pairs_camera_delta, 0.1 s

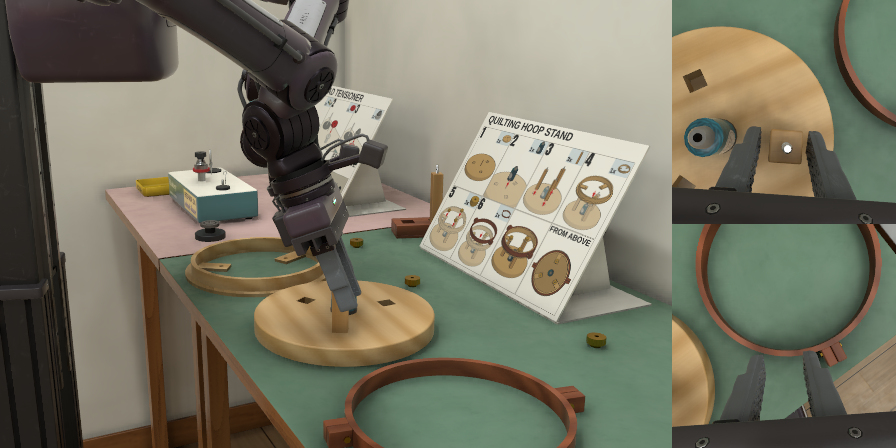R 14 79 887, 36 91 21, -13 27 -95, 30. L 4 68 1070, 44 87 21, -9 27 -96, 36. Base. Camera 471, 0 -96 -27

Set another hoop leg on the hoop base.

R: position x=+0 y=+0 z=+0 rotation rx=-0.1 ry=+0.0 rz=+0.0 | L: position x=-10 y=-24 z=-3 rotation rx=+0.1 ry=+0.0 rz=+0.1 | base forward=+0 left=+0 turn_left=+0.0
